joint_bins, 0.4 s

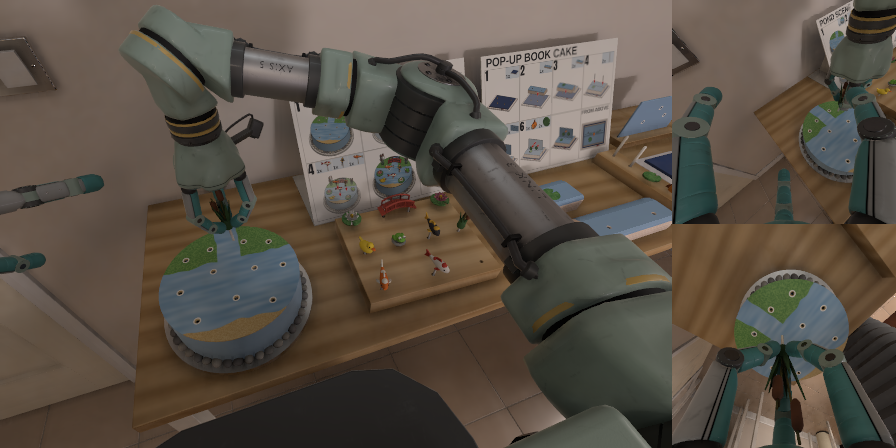R joints 93 8 -79 85 -134 128 25, 500 19 183, 0 -1 -100, -99 -11 1, 10, tips 0 -13 146, 10 5 147, -13 8 146. L joints 61 64 -32 143 -138 85 -54, 468 206 308, 76 -46 -46, -36 -89 28, 142, tips 0 82 147, 71 -41 147, -71 -41 147. Torso joints 375. Base. Head -19 46. Camera 102 -24 551, 65 -22 -72, -32 -95 0

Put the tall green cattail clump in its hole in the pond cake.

129 85 118 66 132 111 86 0 128 128 128 128 128 128 128 128 128 130 127 127 128 128 130 128 255 128 128 128 128 128 128 128 128 128 127 128 128 128 128 128
